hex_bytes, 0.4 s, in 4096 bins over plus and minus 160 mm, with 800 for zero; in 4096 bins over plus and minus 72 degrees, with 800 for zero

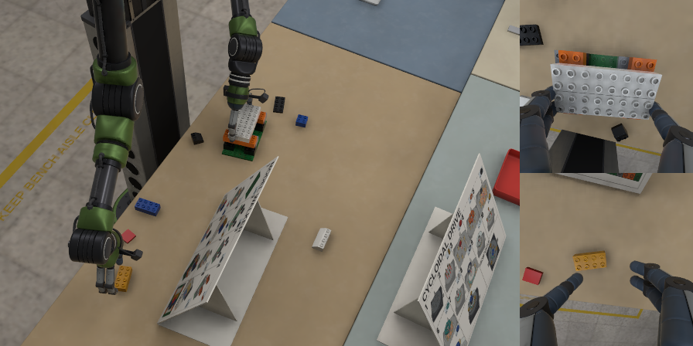R -332 1452 718, -1 99 -10, -14 -10 -99, 66, tips 0 -42 145, 12 41 147, -12 41 146. L -33 1454 1223, 1 100 0, -27 0 -96, 122, tips 0 67 145, 12 -73 146, -12 -73 146. Base. Camera 1536, 2 82 58, 100 -2 0

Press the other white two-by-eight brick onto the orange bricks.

82171C89E8837FE8005618007E680080081A80080081A8008027FB76280080080000080093B7D68006E37BC8006E37BB800800800
